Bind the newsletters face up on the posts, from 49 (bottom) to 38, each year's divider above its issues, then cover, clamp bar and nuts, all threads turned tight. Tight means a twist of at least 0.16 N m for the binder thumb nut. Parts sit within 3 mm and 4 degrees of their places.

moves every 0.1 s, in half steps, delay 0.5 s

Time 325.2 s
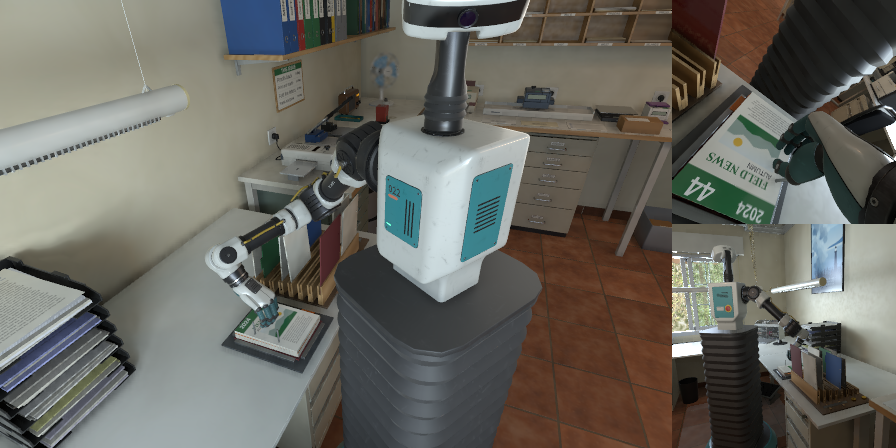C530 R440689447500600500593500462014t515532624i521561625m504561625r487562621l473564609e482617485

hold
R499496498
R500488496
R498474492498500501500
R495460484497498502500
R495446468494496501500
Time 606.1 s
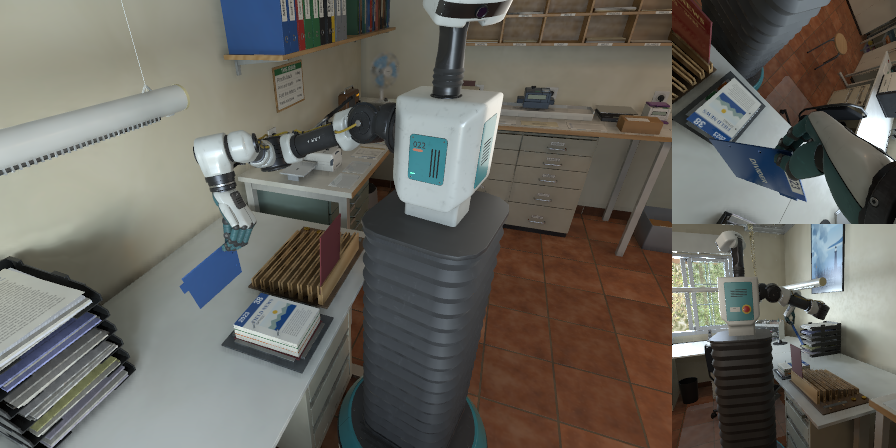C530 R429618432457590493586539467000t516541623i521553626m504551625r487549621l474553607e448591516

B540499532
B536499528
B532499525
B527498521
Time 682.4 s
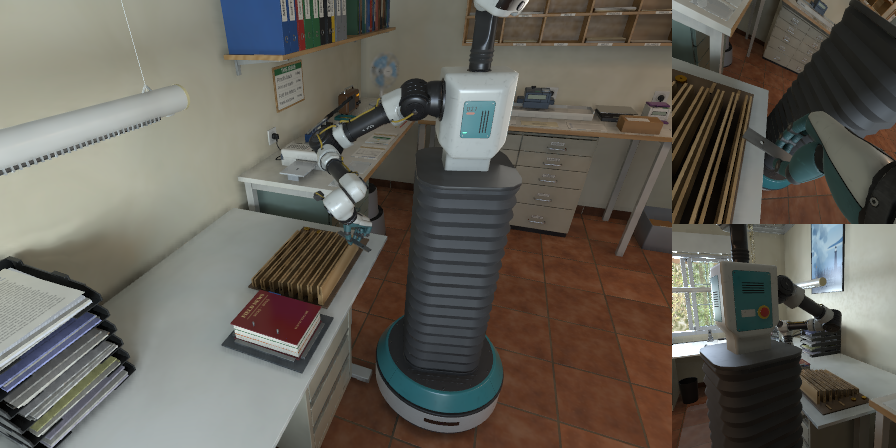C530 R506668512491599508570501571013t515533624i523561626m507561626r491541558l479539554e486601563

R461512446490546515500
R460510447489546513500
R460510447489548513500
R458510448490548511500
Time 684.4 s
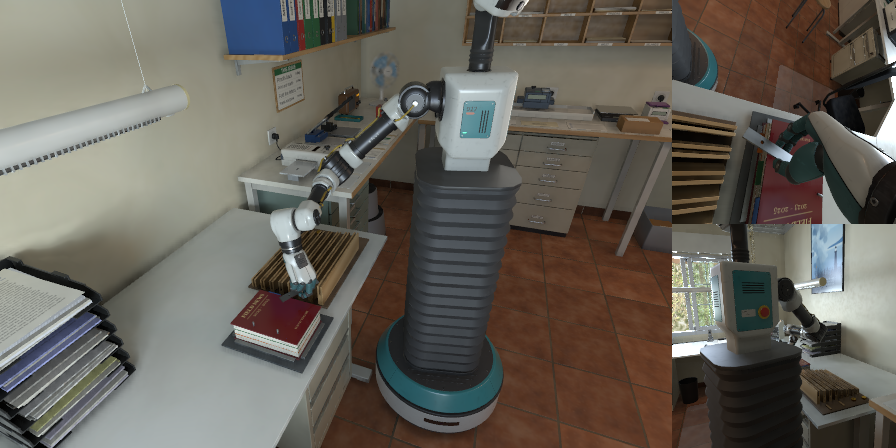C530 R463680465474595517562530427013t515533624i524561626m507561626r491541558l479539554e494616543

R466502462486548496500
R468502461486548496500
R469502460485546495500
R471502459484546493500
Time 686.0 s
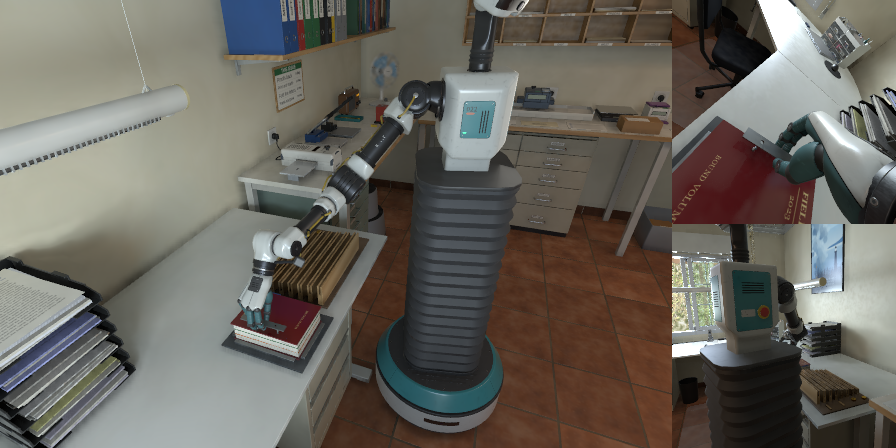C530 R441684437500600500463500407013t515533624i523561626m507561626r491541558l479539554e502618517

R504494502
R505494504
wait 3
R505498504
R504500507498500501500
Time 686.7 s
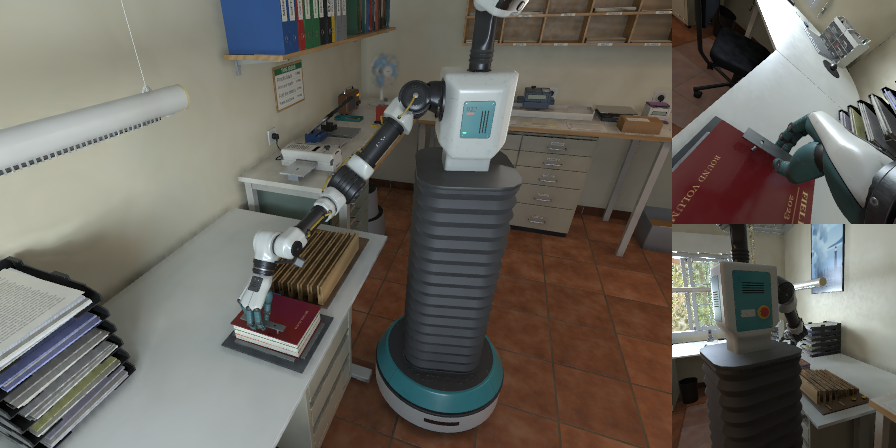C530 R441684437500600500462500407013t515533624i523561626m507561626r491541558l479539554e502618517

R504504507498500504500
R504506507
R507508508499502503500
R506508506
R505508504
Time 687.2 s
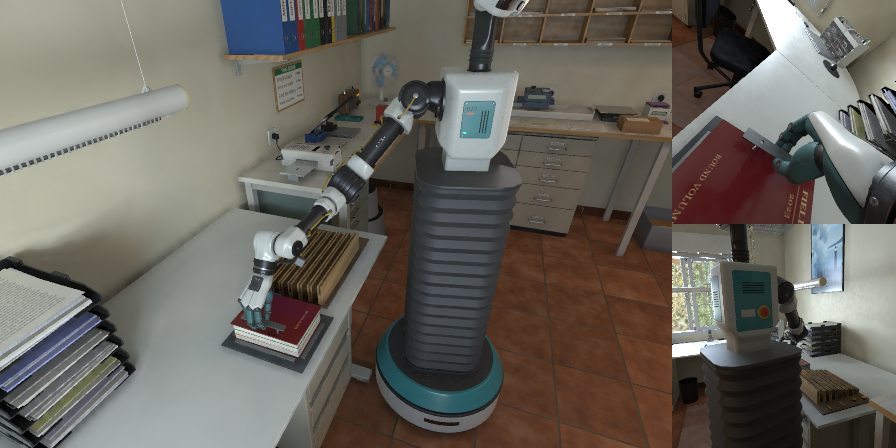C530 R441685437500600500462500407013t515533624i523561626m507561626r491541558l479539554e502619518

R504506502
R503504501
hold
hold
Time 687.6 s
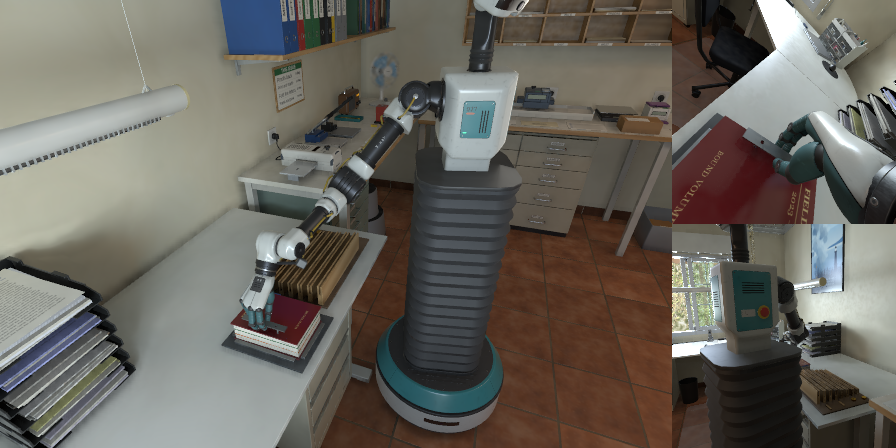C530 R441686438498600499462499408013t515533624i523561626m507561626r491541558l479539554e503620520

R504500502
hold
hold
hold
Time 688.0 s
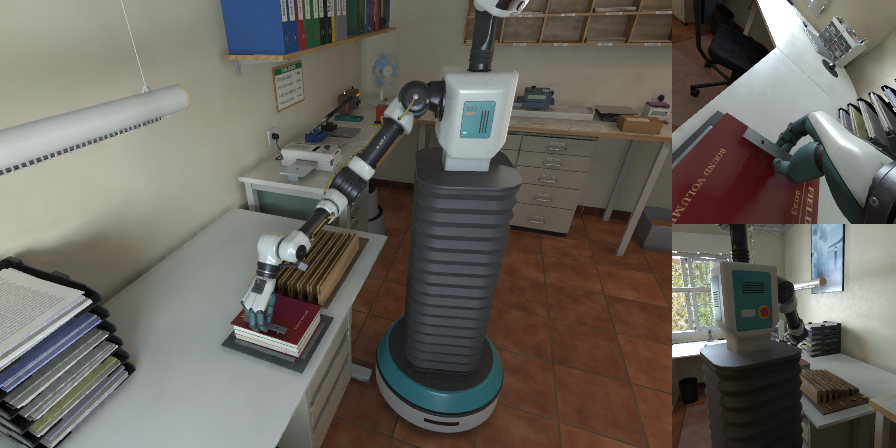C530 R441688439498600499462498408013t515533624i523561626m507561625r491541558l479539554e503620519

R503492501
R503488501
R503484501
R502482503
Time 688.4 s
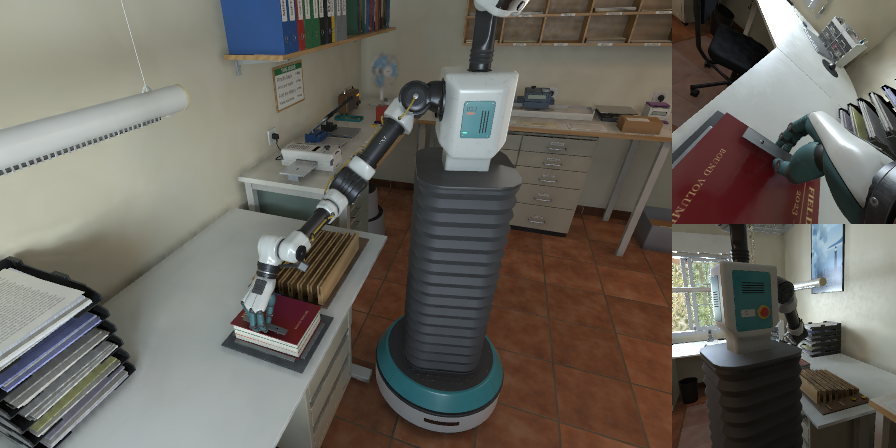C530 R442689439498600499462499408013t515533624i524561626m507561625r491541558l479539554e504620519

R502484503
R502486503
hold
hold
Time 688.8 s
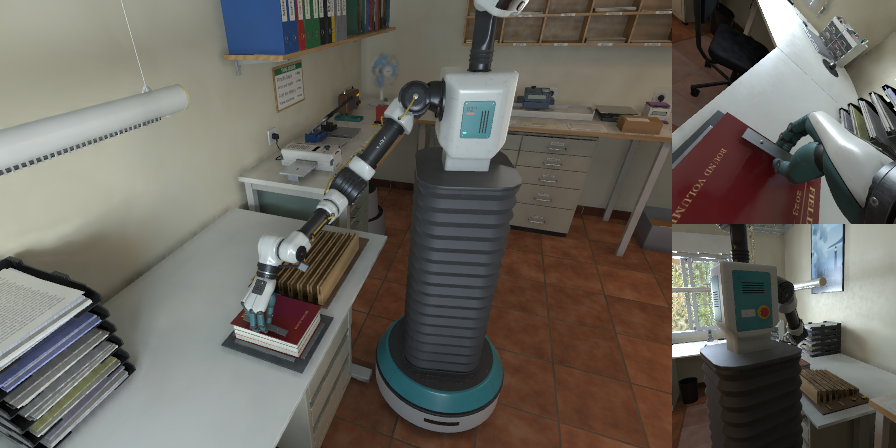C530 R442689439498600499462499408013t515533624i523561626m507561625r491541558l479539554e503620519

hold
hold
hold
R502496499498498501500
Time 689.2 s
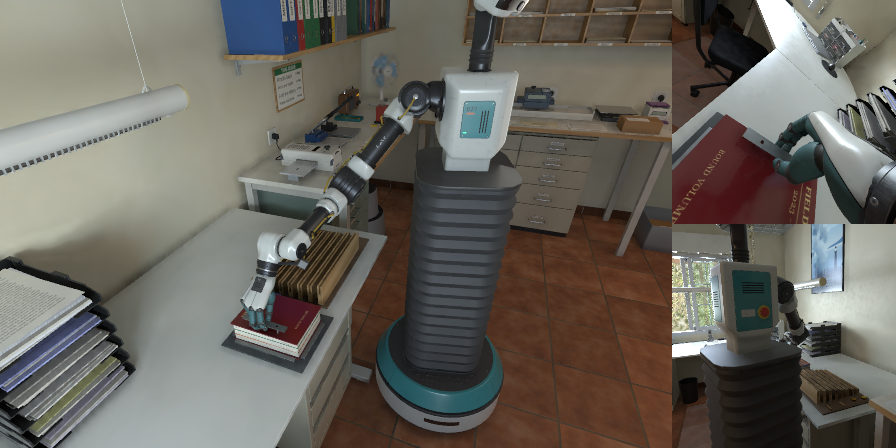C530 R442687439498600499462499408013t515533624i523561626m507561626r491541558l479539554e503620521

hold
R502498499
R502500499499498498500
R502504499
R502504499
R504504500
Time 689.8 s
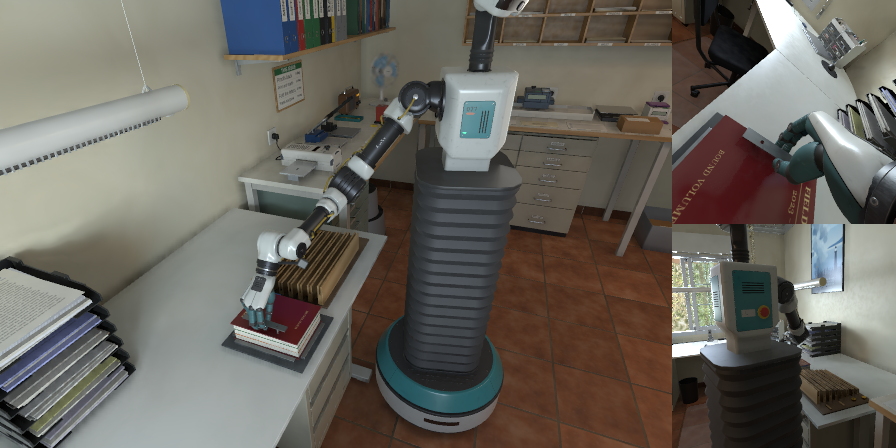C530 R441686439498600499462498408013t515533624i523561626m507561626r491541558l479539554e503620521

R503504501
R504502502
R504502502
hold
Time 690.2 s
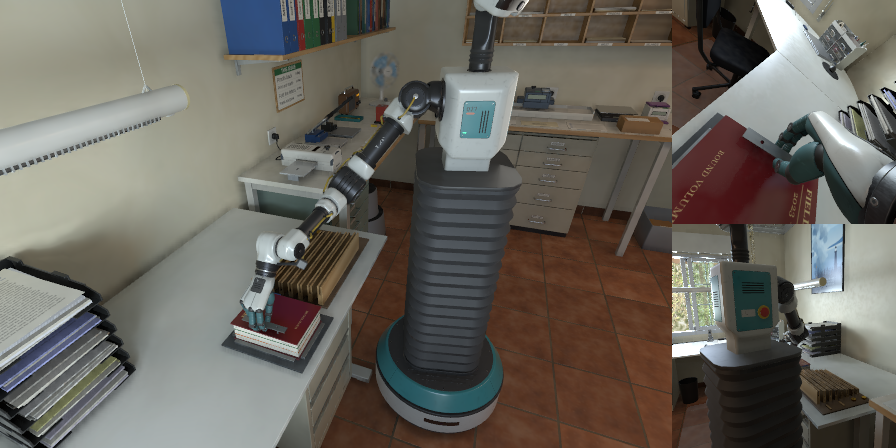C530 R441687438498600498463498407013t515533624i523561626m507561626r491541558l479539554e503620519

hold
Rl500499501
hold
hold
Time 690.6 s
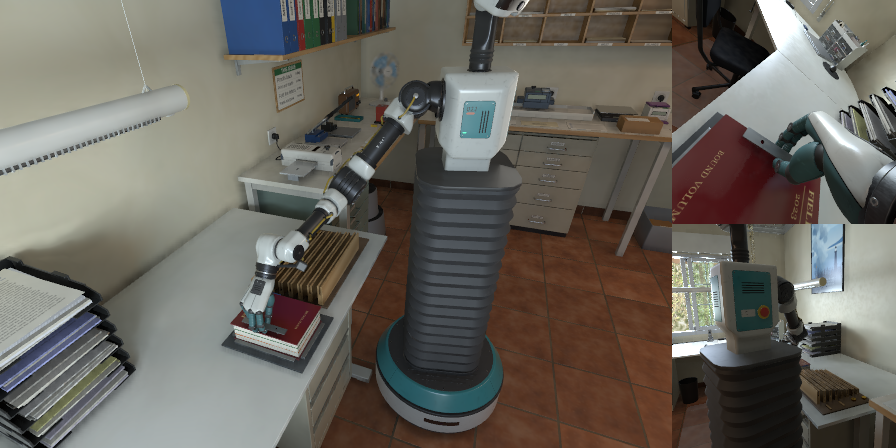C530 R441689438498600498463498407013t515533624i523561626m507561626r491541558l479539554e503619518

R504492502t500502499
R504490502
R502484503
R501478502
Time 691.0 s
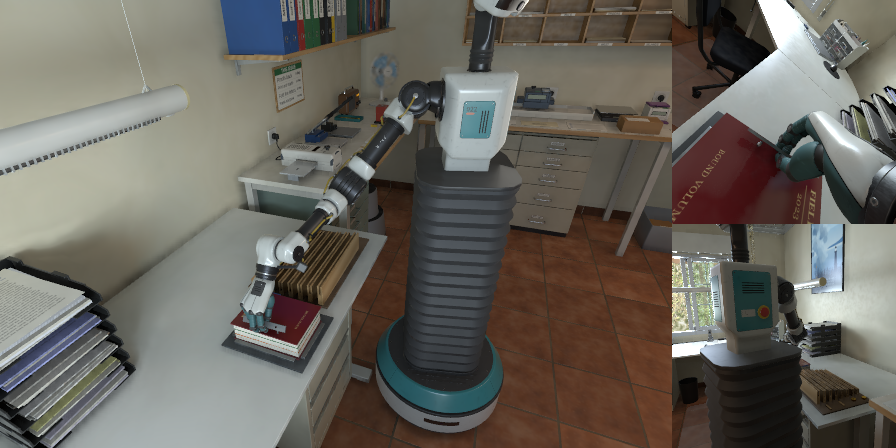C530 R441689438498600498463498407000t516542622i523556624m507557624r491541558l479539554e503619517

R501466502
R501458502
R504452502
R504454502
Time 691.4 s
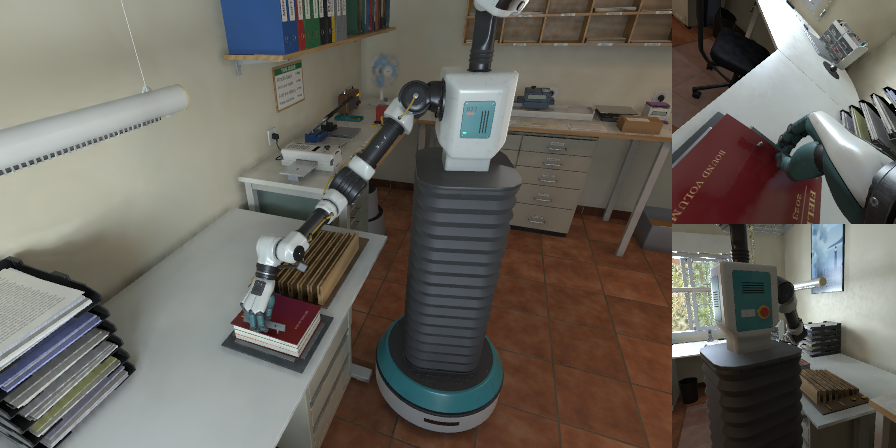C530 R441689438498600498463498407000t516543621i523556624m507557624r491541557l479538554e503620518

R504462502
R503472501
hold
hold
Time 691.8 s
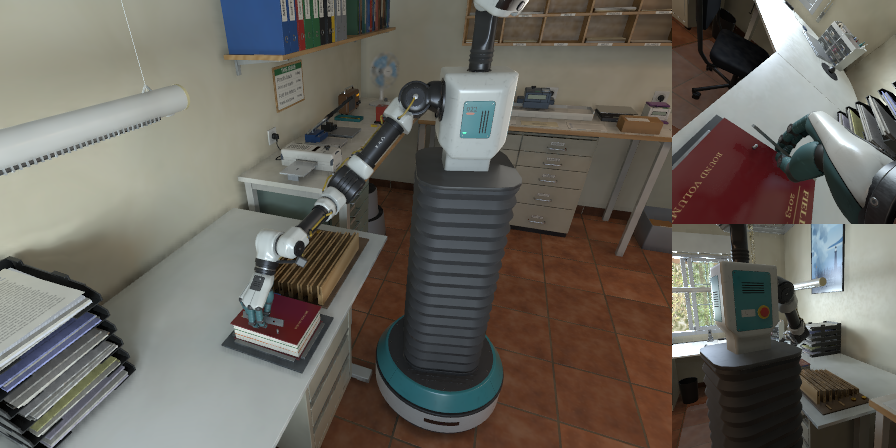C530 R441684438498600498463498407000t516543621i523556624m507557624r491541557l479538554e502620521

hold
hold
hold
R506494506
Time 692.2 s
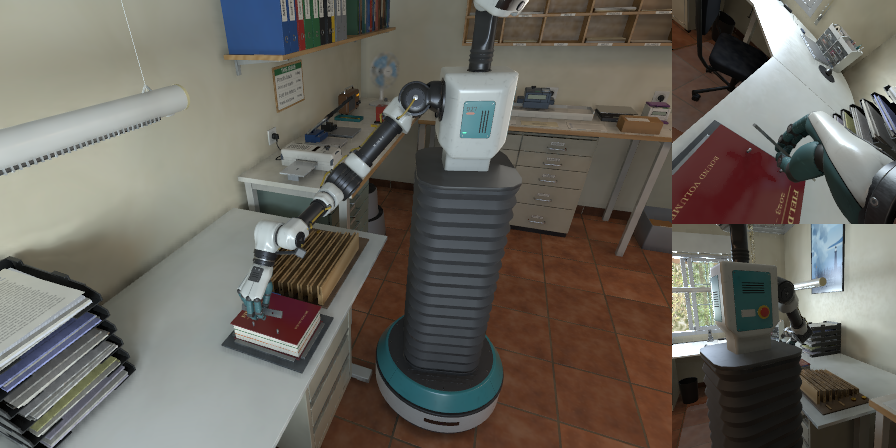C530 R441677438498600498463498407000t516543621i523556624m507557624r491541557l479538554e500619524

R509496511499500503500
R513496518500500504500
R516498523501498506500
R523498531503498505500
R530500538503498505500
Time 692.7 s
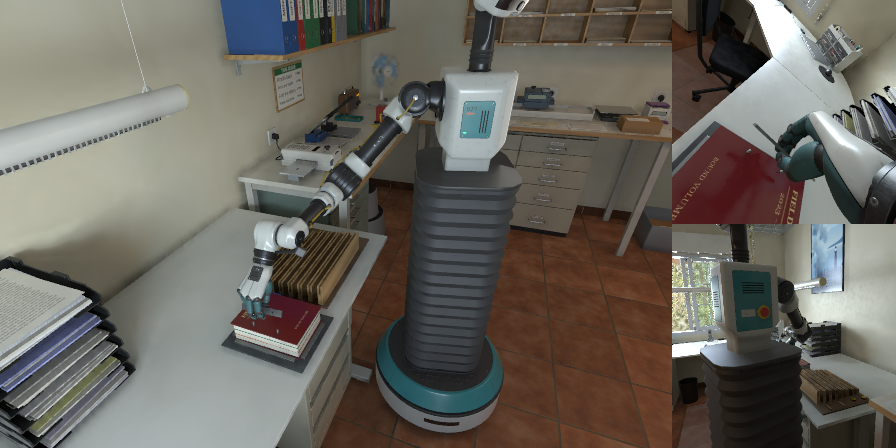C530 R441677438498600498463498407000t516543621i523556624m507557624r491541557l479538554e500619524

R538500545502498508500
R543500549502496508500
R547502551502496508500
R547502551502496508500
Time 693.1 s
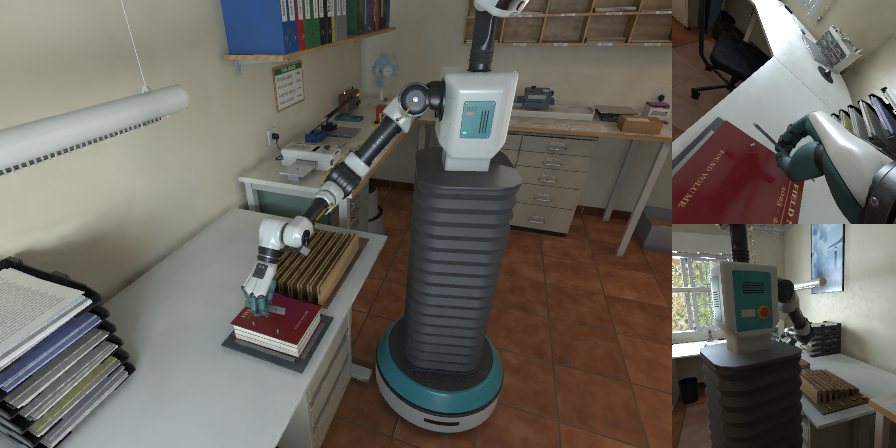C530 R443677441495600499464497407000t516543621i523556624m507557624r491541557l479538554e499620529

R546502547504496507500
R542500540504496507500
R534500534503496505500
R528500528
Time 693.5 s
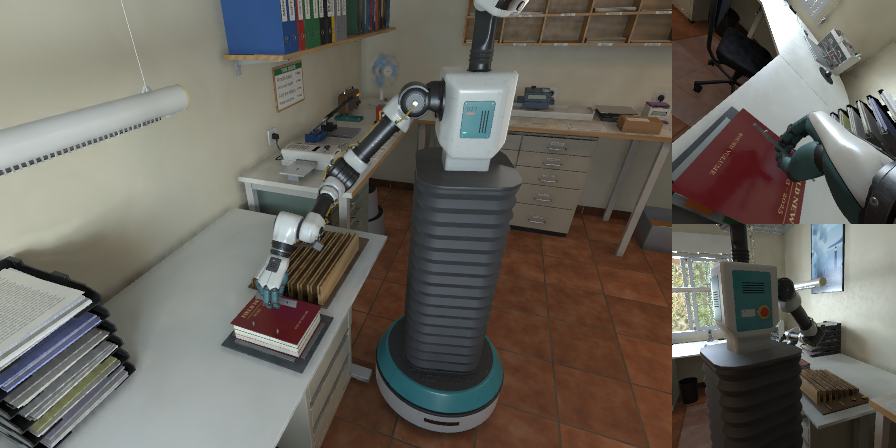C530 R450678450490600500466497406000t516543621i523556624m507557624r491541557l479538554e498621543

R520498518501498502500
R514498512501498502500
R509498507
hold
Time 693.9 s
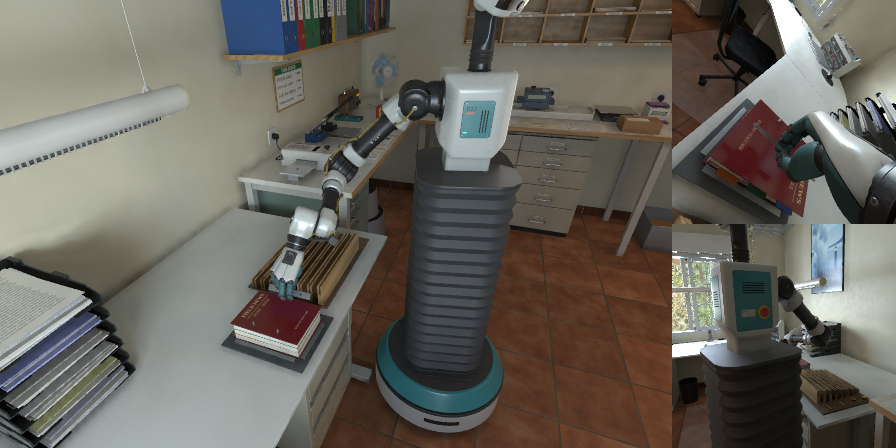C530 R459679459485599502468497405000t516543621i523556624m507557624r491541557l479538554e498620555

hold
hold
hold
hold
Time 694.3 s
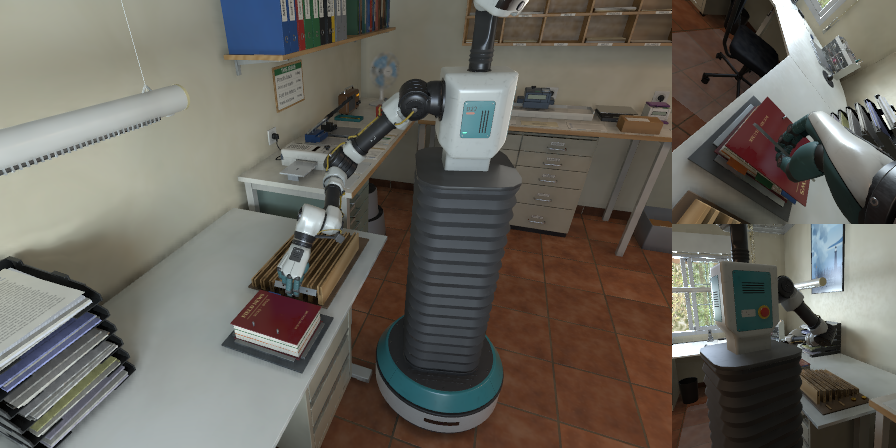C530 R462679463484599502470497405000t516543621i523556624m507557624r491541557l479538554e497618561

R501498497
hold
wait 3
B495500499
B486501496
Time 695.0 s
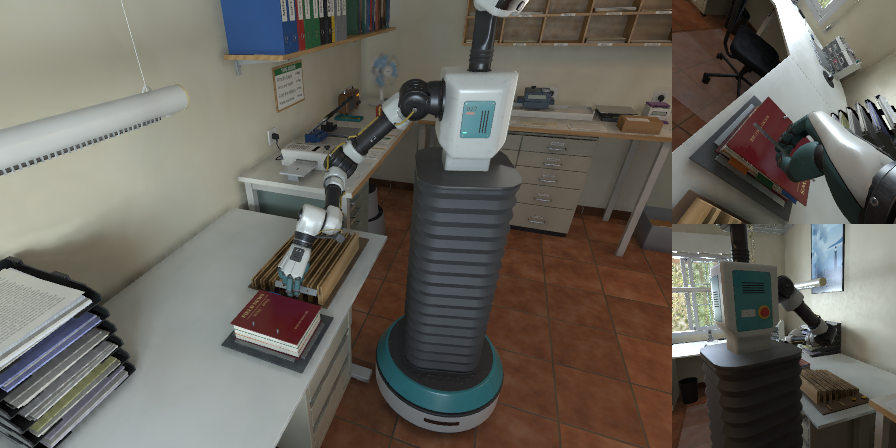C530 R462679462484599503470497405000t516543621i523556624m507557624r491541557l479538554e497618561

B475502493
B465503491
B456504489
B449504487
B441505485
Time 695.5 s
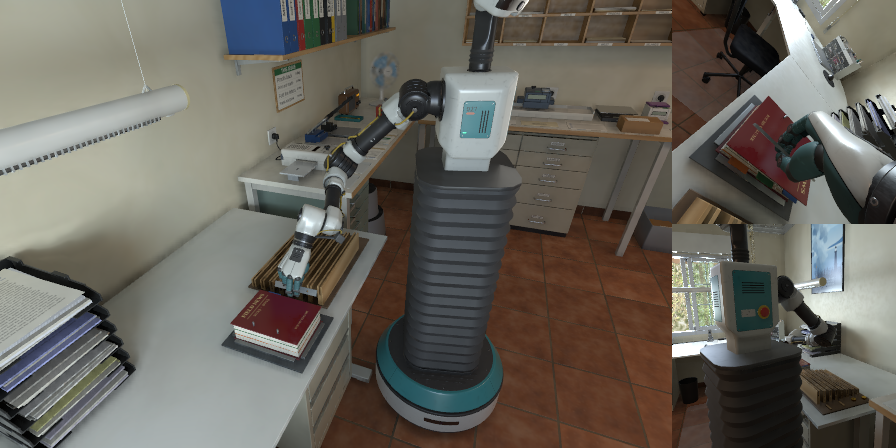C530 R462680463484599503469498405000t516543621i523556624m507557624r491541557l479538554e498618562

B436505483
B433506482
B430506482
B431506482
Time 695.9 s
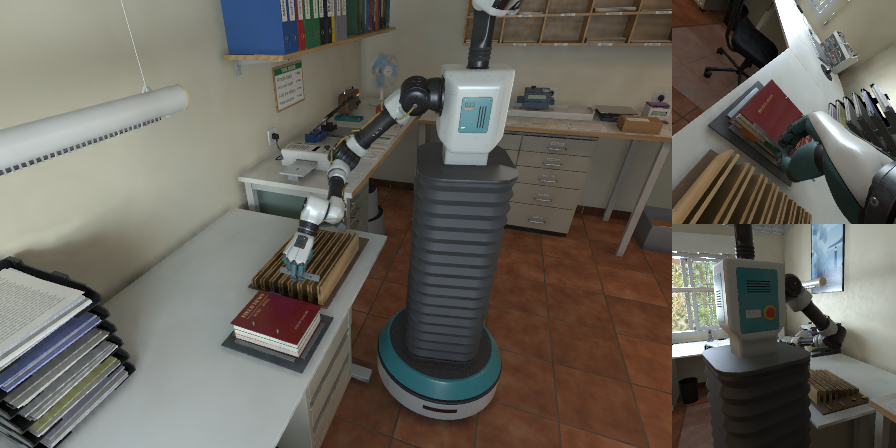C530 R463679483484599503467498406000t516543621i523556624m507557624r491541557l479538554e501617578

B431506482
R501498497 B432506482
B437505483
B443505485
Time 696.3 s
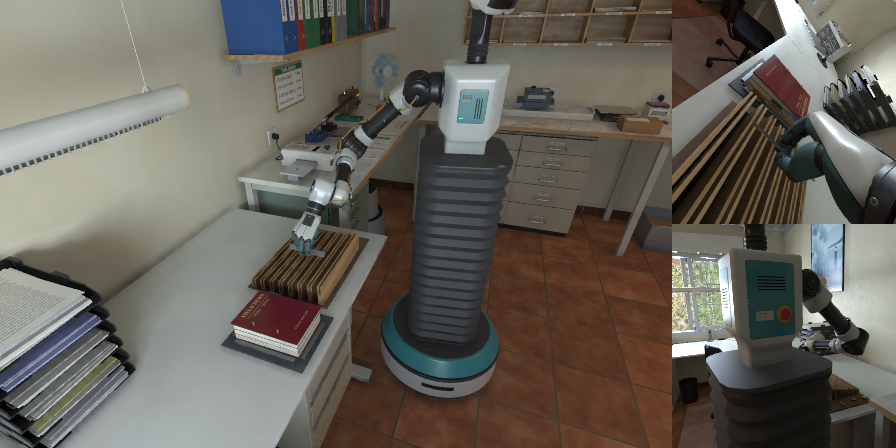C530 R467679516484599504462498407000t516543621i523556624m507557624r491541557l479538554e509618608

B451504487
B458504489
B468503491
B477502494
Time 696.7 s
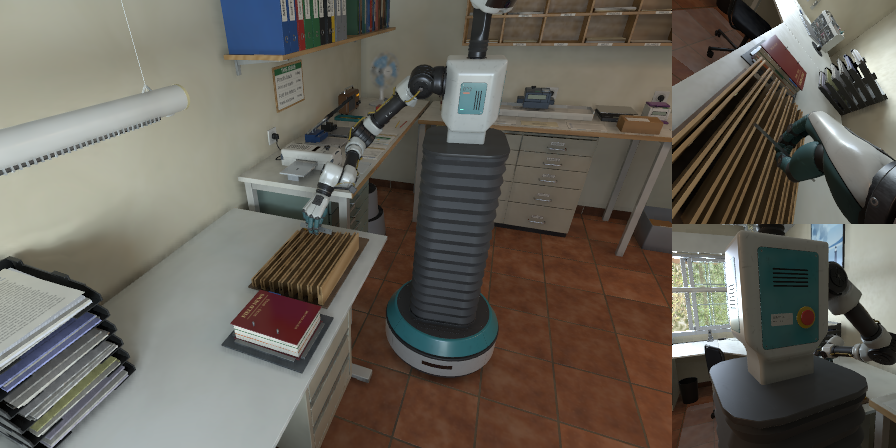C530 R473679552484599505457497410000t516543621i523556624m507557624r491541557l479538554e520618641

B488501497
hold
hold
hold
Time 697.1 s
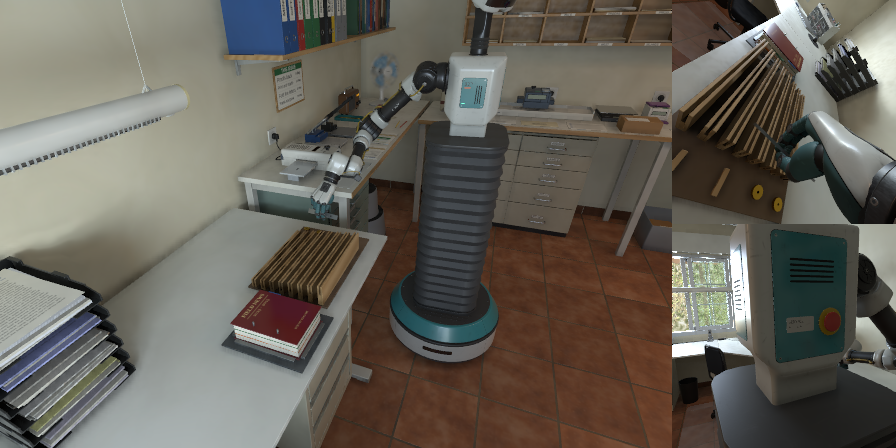C530 R478679576484599505454497411000t516543621i523556624m507557624r491541557l479538554e529619664

hold
hold
R508496502
R513498499500498500500
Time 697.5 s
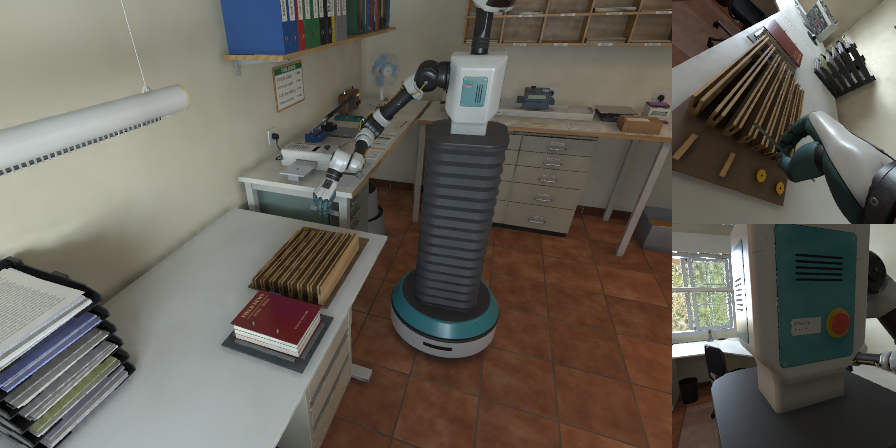C530 R479679581484599505453497412000t516543621i523556624m507557624r491541557l479538554e532619671

R524502497502496499500
R531504498502494499500
R541508499501492497500
R550508498501490497500
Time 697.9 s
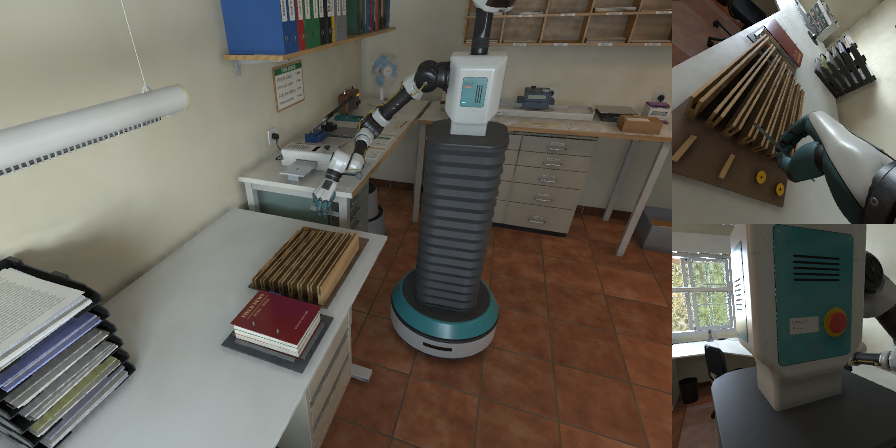C530 R479679581484599505453497412000t516543621i523556624m507557624r491541557l479538554e531618672

R556510497501488497500
R557512499501488497500
R551518500501488497500
R544522500502490499500
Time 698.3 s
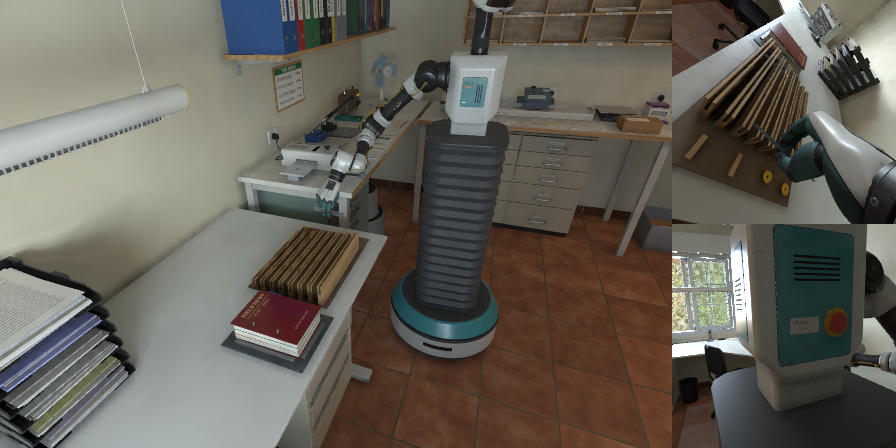C530 R483680581485599506456498410000t516543621i523556624m507557624r491541557l479538554e533619672

R534528499
R524530497500496500500
R515532498
R508532498499498498500
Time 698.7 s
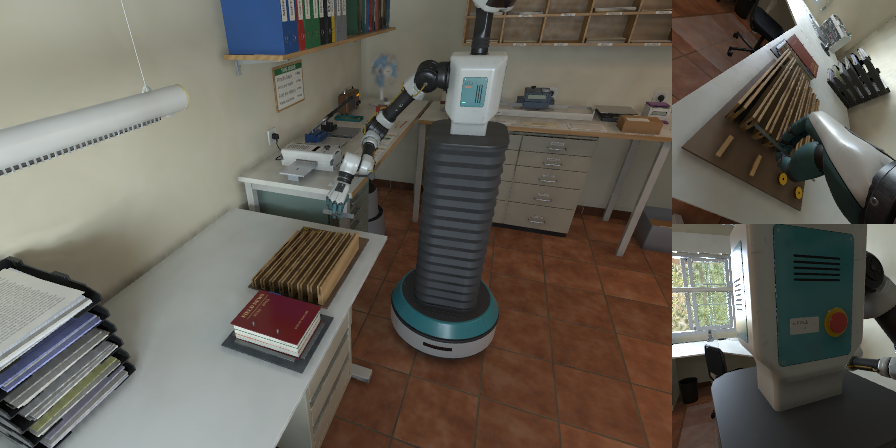C530 R494683581486599505463499407000t516543621i523556624m507557624r491541557l479538554e537622675

R503530498
R502524499
R503516498
R503508498
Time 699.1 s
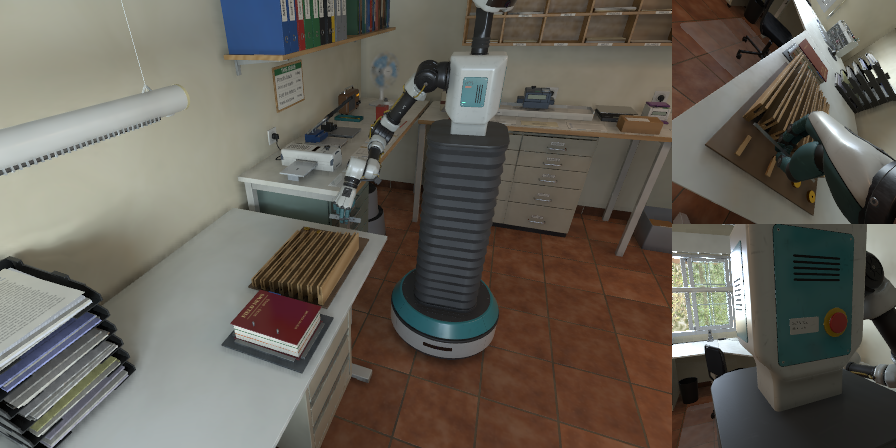C530 R500689581486599505467500406000t516543621i523556624m507557624r491541557l479538554e544627674

R502504499
hold
hold
hold
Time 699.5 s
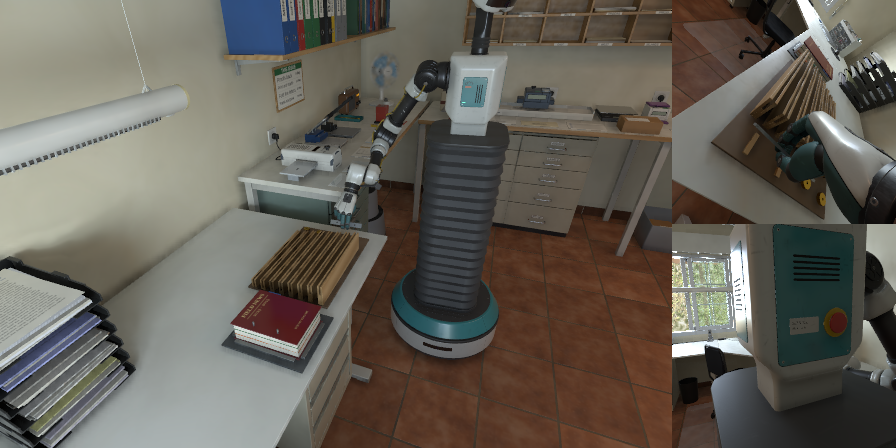C530 R500695581487599504467500405000t516543621i523556624m507557624r491541557l479538554e548630672

hold
R502500499
R502506499498498501500
R501514497496496500500
R501522497494494501500
R501526497493494500500
R501526497493494500500
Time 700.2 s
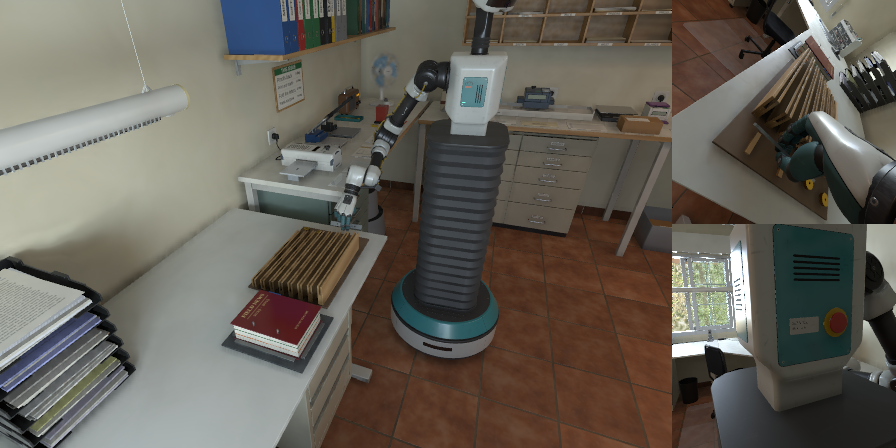C530 R500696581487599504467500405000t516543621i523556624m507557624r491541557l479538554e549631671

R501524497494496501500
R502520499
R502514499498498501500
R502508499
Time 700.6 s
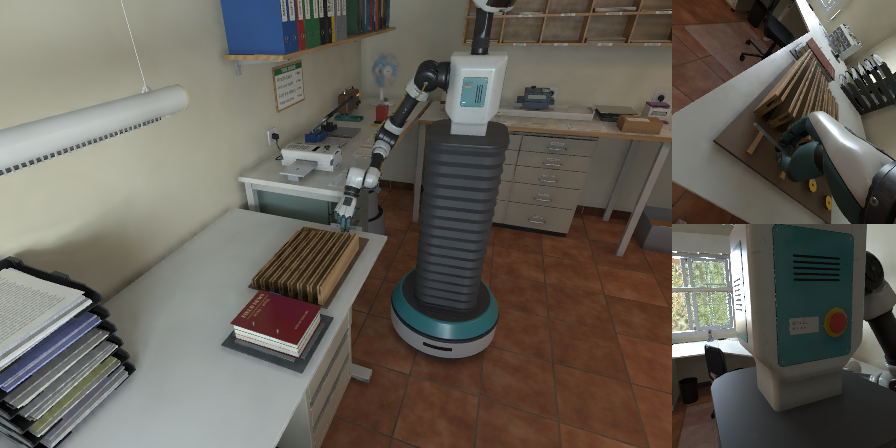C530 R500699580487599501470497405000t516543621i523556624m507557624r491541557l479538554e550632671

R502504499
R502502499
hold
hold
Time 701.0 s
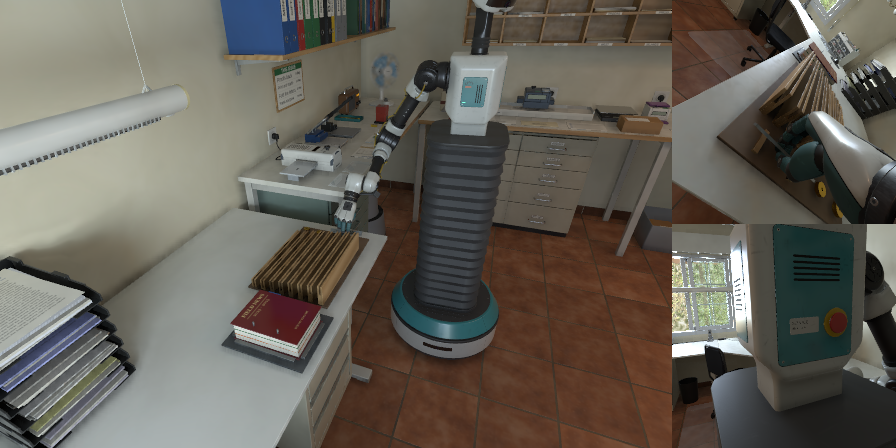C530 R500705580486599497472494404000t516543621i523556624m507557624r491541557l479538554e551633670

hold
R502498499t500501500
Rt500499500i500499500m500499500
Rt500498500i500502500m500502500
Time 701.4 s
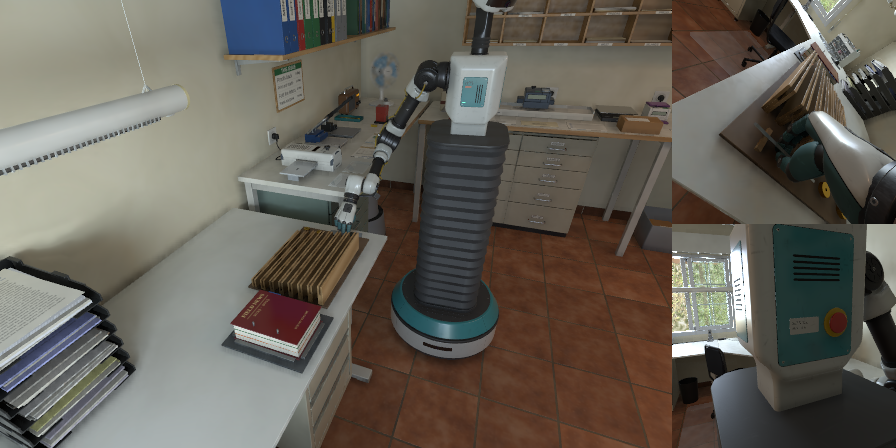C530 R500706580486599497473493404000t516543621i523556624m507557624r491541557l479538554e552633669

Rt500496500i500505500m500505500
Rt500490501i500510500m500509500r500500502l500500501
Rt500486502i501510501m500508501r500500504l500501503
Rt499487502i501508501m500506501r500499503
Rt499489502i501503501l500501503
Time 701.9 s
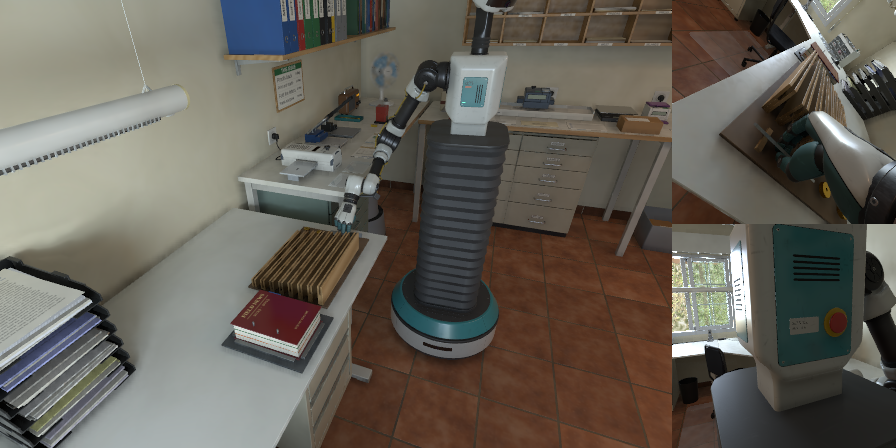C530 R500707580486599497473493404000t516542621i523555624m507557624r491541557l479538554e552633669

Rt499490503r500500502
Rt500491502r500500502
Rt500491502l500500501
Rm500501501r499500502
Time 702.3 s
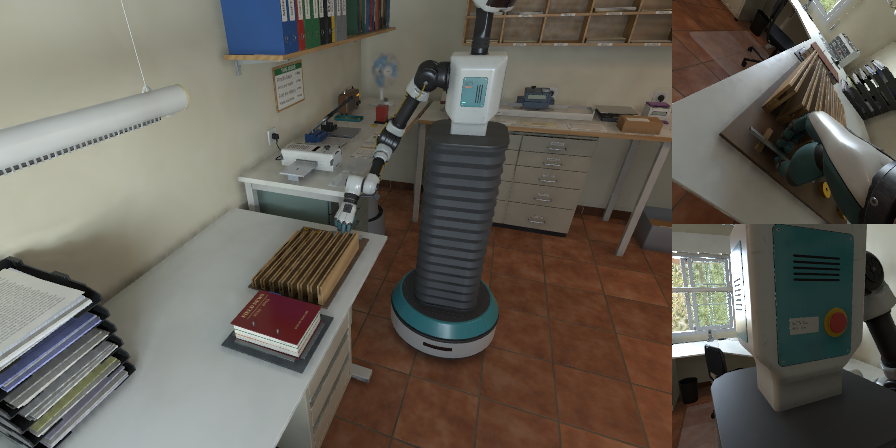C530 R500706580486599497473493404016t516534622i523564624m507565624r491541559l479538556e552633669

Rt500491502
Rm500502500r500500502
Rm499502500r500500502
R502502503
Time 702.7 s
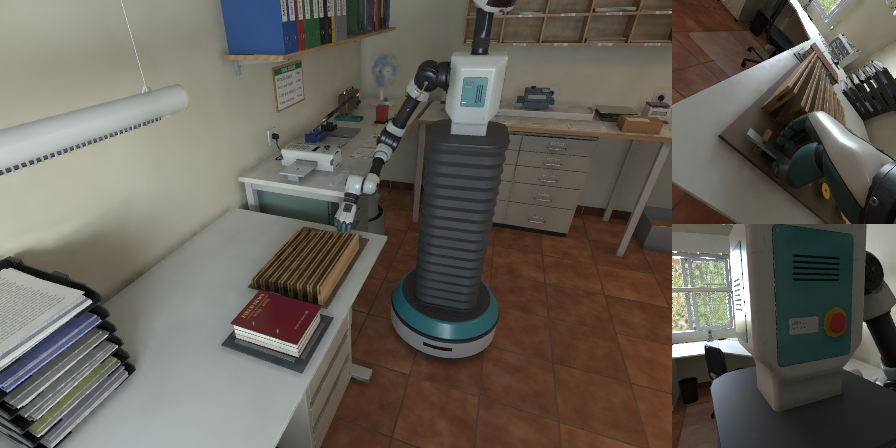C530 R500706579486599496473493404025t515527624i524567625m507567625r491540562l478539558e552633669

Rt500491501
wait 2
R501502502501502497500
R499502503501504495500m500502500
R497500502501506490500
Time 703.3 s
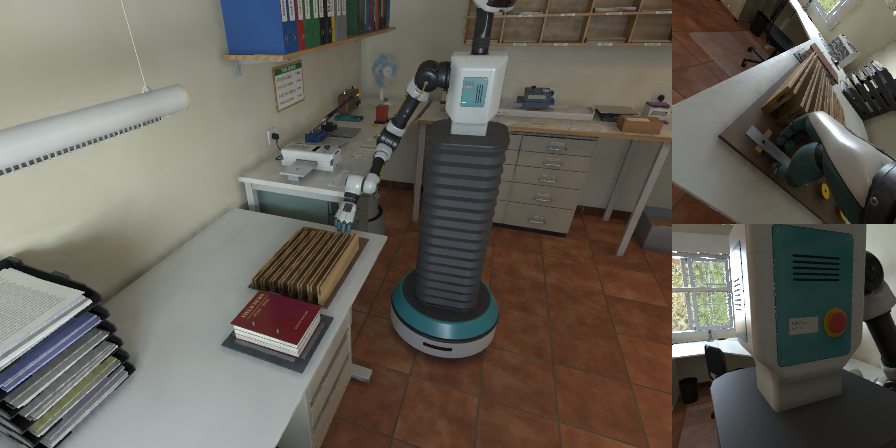C530 R500706579486599496473493404027t515526625i524567625m506568625r490540566l478539559e552633669

R497500502500508488500t501494500
R496498500500510488500t501495500
R497496499500510488500t501497500m501501501
R497496499501508490500t500504499m500499500
R499496498500504493500t500511498i500498499m500497499r500500499l501500499
Rt500515497i499496499m500495498r500500497l501501497
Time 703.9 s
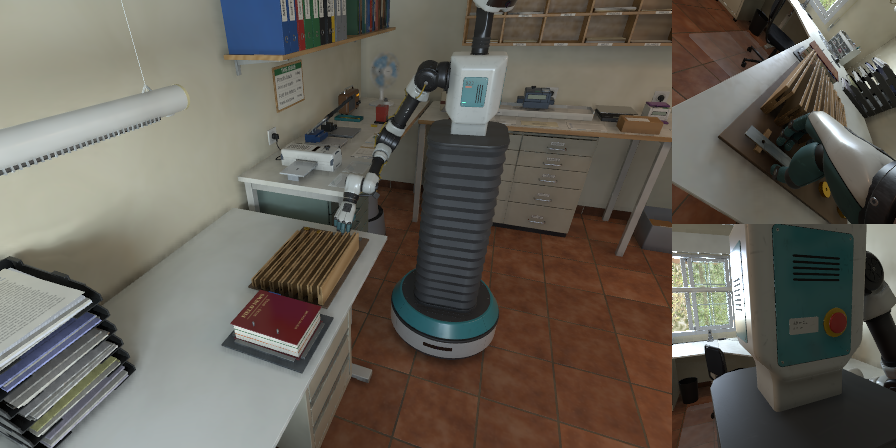C530 R500706580489599497471494404030t515523625i524567625m506568625r490540566l478539559e551633669

Rt501512497i499496499m500496498
Rt500507499m500497499r500500497l501501497
Rt499493502i501504501m500503501r500500502l500500502
R502496499t499490503i501505502m500504502r500500502l500500502
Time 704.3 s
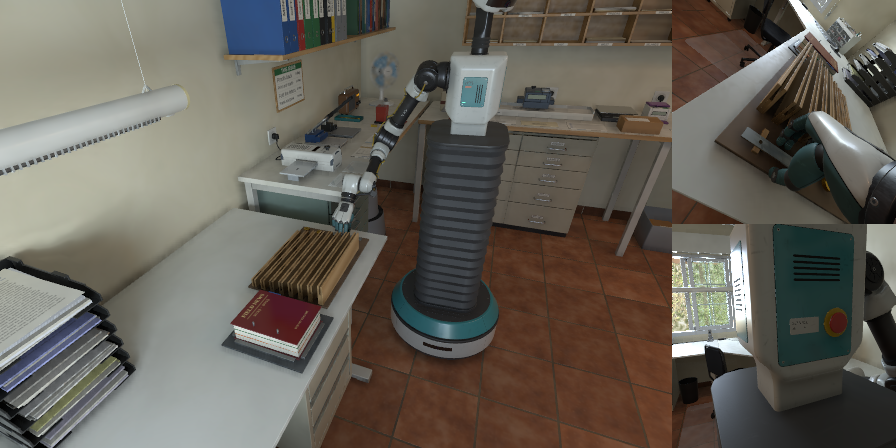C530 R499706580497600497465496406033t516520625i524567625m506569626r490540566l478539559e549632668

Rt500497501i500501501m500500501r500500503l500499503
Rt501507498i500496499m500496499r500500499l501500500
Rt501514497i499493498m500493498r500500497l500500497
Rl501500497
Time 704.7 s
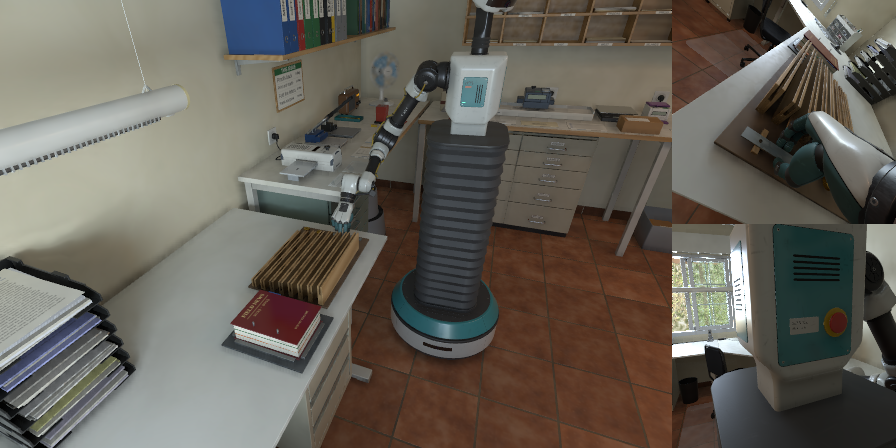C530 R499706580498600497465497407016t516533622i523564624m506564624r490540563l479540556e548632668

Rr500500497l501500498
Ri500496499r500500497l501501498
Rm499496499l500500498
Rr500500497l500500498
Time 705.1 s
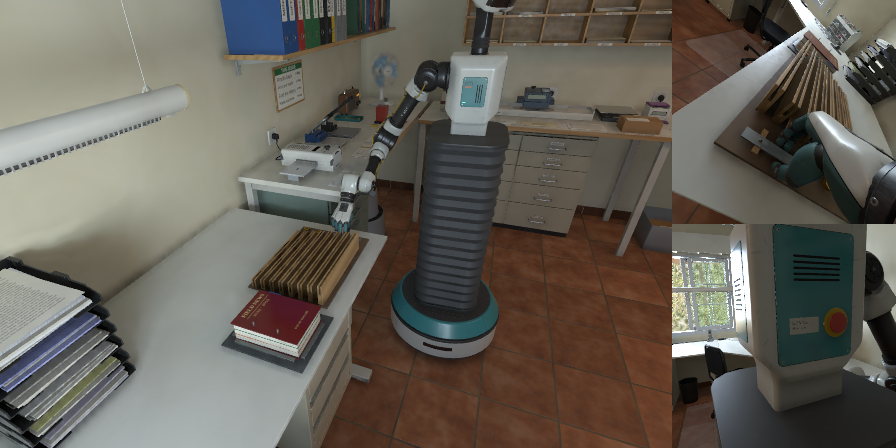C530 R499706580498600497465497407021t515529624i523566625m506565625r490540565l479539559e548632668

Rt500507498m500495499r500501497l500500498
Rl500501498
hold
hold
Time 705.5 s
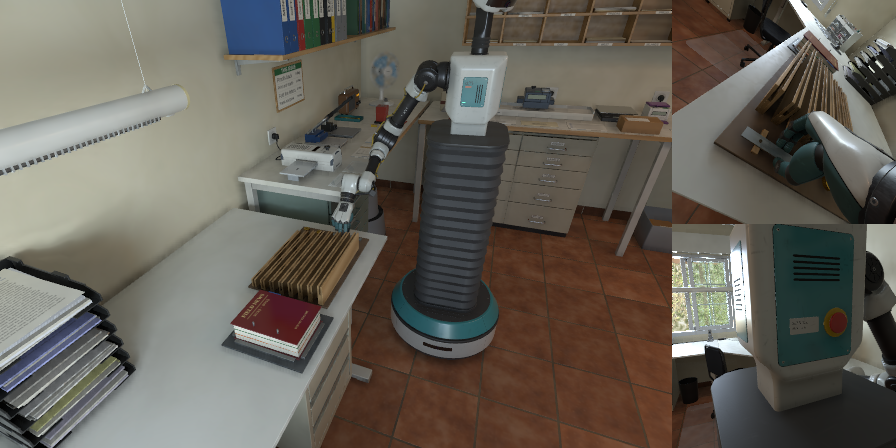C530 R499705580498600497465497407014t516534623i523563624m507563624r490540561l479540555e548632668

Rr500501499l501499501
hold
hold
Rt501507498l501499501
